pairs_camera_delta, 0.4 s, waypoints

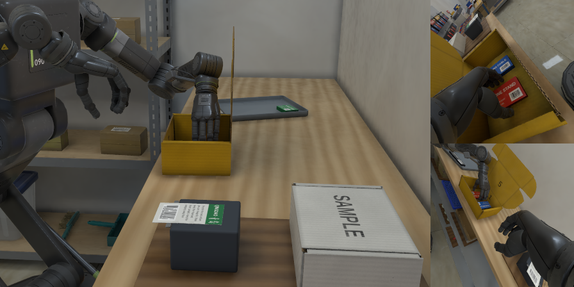R -226 -71 1086, 14 91 40, 83 -33 45, 25, tips 15 27 125, 21 67 125, 4 67 125, -13 67 121, -27 69 109. L -42 2 1439, -1 95 32, 3 -32 95, 71, tips 15 -3 125, 22 -90 126, 3 -89 125, -13 -89 121, -27 -95 107. Base. Camera 1302, 1 -95 -32

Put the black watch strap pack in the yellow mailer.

R: position x=+0 y=+0 z=+0 rotation rx=+0.0 ry=+0.0 rz=+0.0 grip=+1 thumb thumb_x=+0 thumb_y=+0 thumb_z=-1 index index_x=+0 index_y=+0 index_z=+0 middle middle_x=+0 middle_y=+0 middle_z=+0 ring ring_x=+0 ring_y=+1 ring_z=+0 little little_x=+0 little_y=+0 little_z=+0 | L: position x=+0 y=-30 z=-11 grip=+1 thumb thumb_x=+0 thumb_y=+0 thumb_z=+0 index index_x=-1 index_y=+0 index_z=+0 middle middle_x=+0 middle_y=-1 middle_z=+0 ring ring_x=+0 ring_y=+0 ring_z=+0 little little_x=+0 little_y=+3 little_z=+1 | base forward=+0 left=+0 turn_left=+0.0
